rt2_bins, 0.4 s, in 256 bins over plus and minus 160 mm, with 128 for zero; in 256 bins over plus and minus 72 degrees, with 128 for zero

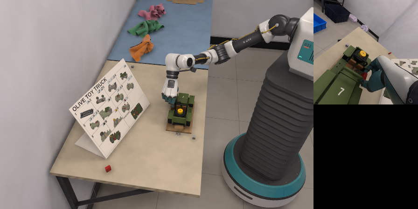R 528 -442 868, -1 1 -100, 86 50 0, 9, tips 15 31 124, 15 64 125, 6 45 62, -10 43 56, -22 42 51. Base. Camera 1355 191 1877, -53 -48 -70, -66 75 -1

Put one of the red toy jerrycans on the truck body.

0 128 127 126 128 128 129 255 128 128 128 128 128 128 128 128 128 128 128 128 128 128 128 128 128 128
